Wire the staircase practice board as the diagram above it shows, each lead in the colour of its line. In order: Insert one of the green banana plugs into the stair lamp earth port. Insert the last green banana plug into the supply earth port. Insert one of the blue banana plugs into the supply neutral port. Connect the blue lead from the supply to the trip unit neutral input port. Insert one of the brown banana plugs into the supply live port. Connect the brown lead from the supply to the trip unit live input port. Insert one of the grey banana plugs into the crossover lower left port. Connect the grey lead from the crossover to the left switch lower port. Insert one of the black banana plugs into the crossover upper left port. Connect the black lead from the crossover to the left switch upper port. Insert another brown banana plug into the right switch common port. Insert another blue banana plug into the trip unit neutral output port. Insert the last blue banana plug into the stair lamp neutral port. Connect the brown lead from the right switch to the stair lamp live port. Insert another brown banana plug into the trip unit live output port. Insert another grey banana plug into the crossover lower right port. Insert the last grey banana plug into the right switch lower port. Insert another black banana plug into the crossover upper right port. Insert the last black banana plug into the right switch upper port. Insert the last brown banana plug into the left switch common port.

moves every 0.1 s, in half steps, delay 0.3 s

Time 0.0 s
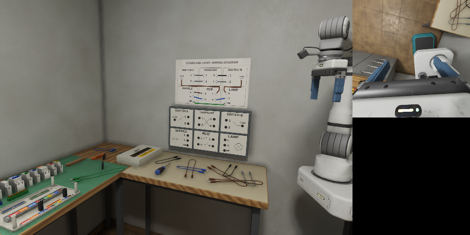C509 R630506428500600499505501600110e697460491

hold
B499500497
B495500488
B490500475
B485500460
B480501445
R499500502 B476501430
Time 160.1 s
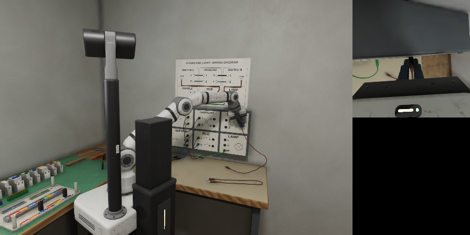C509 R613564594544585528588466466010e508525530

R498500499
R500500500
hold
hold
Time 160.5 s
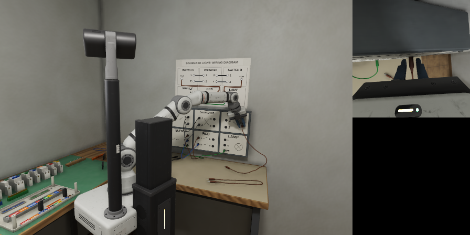C509 R612564594544585529588466466023e507523529

R495492497500500500509
R487484494
R468472494
R447464495500502500500
R419460498502504501500
R397462503502504501500
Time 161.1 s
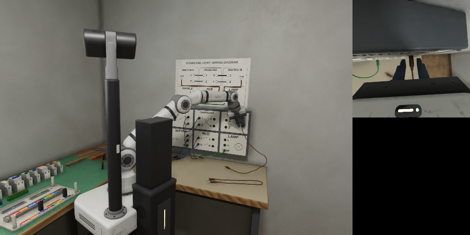C509 R611562593544585529588466466031e506521528

R382466507501504503500
R377468509501506503500
R374470510501506503500
R374470510500506504500
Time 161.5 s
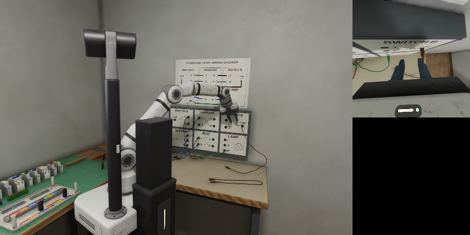C509 R595554593545585529587466464032e492506524

R376470511
R376470511501504503500
R376470511501506503500
R376472511501506503500
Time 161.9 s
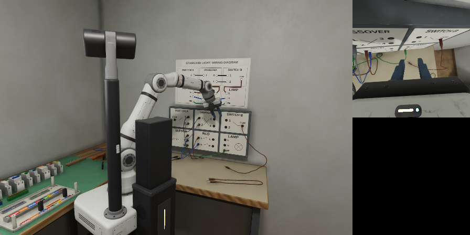C509 R568548595545585528586468460032e472493517

R377478513500506504500
R377484518502508505500
R377498522502512505500
R378512525504516506500
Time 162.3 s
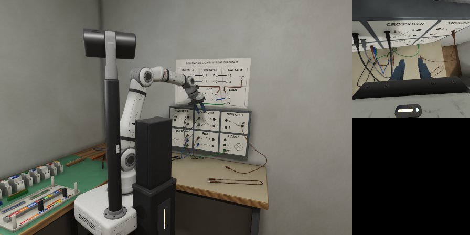C509 R540541597545585527585469456032e455487509

R380522530503518508500
R379528532503520508500
R380532535504520506500
R379530532506520507500
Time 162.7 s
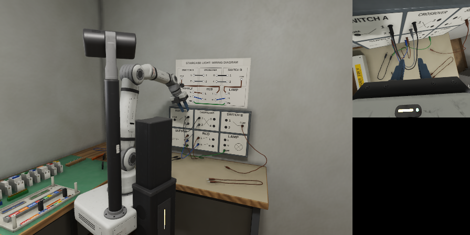C509 R513541601544586524581473448032e446485503

R379530532505520509500
R381532533503520508500
R380532535504520506500
R378532534504520506500
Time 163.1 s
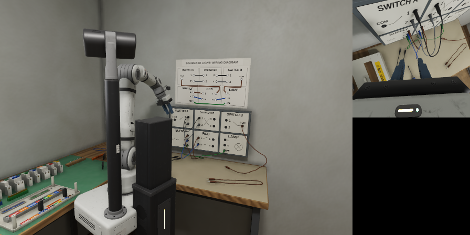C509 R486547608544588520573478435032e442485505

R383536534504520506500
R387544538506522507500
R393554541506524507500
R397562541504526506500
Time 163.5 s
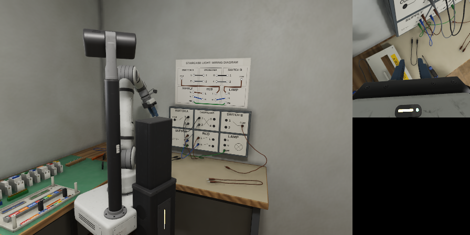C509 R460554614543589516563483424032e438486513

R403570543504526506500
R406576545506526505500
R407576543506526505500
R407576543505526504500
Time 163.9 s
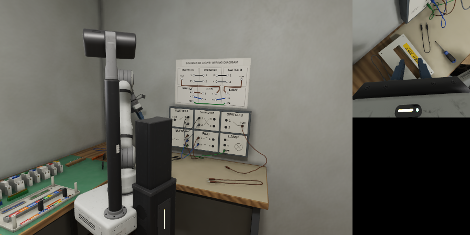C509 R436565622541590511549488414032e431491527

R406576545505528504500
R406578545505528504500
R407576543505526504500
R407576543505526503500
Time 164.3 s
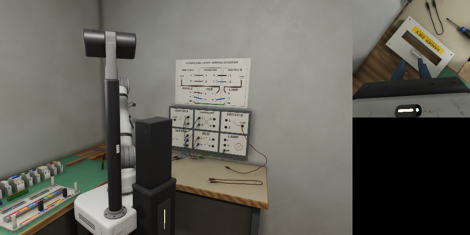C509 R415581632540591506531493405032e420502543

R407576543505528503500
R407576543505528503500
R415574540505524503500
R427574534504520502500
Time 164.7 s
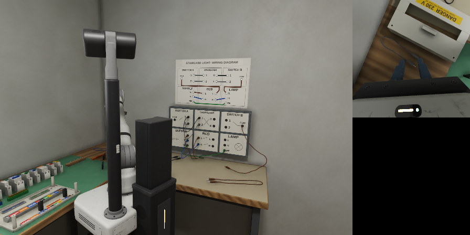C509 R394598641539592500510496401032e408519559

R448566527502516501500
R467556518502510501500
R486538507
R497522501
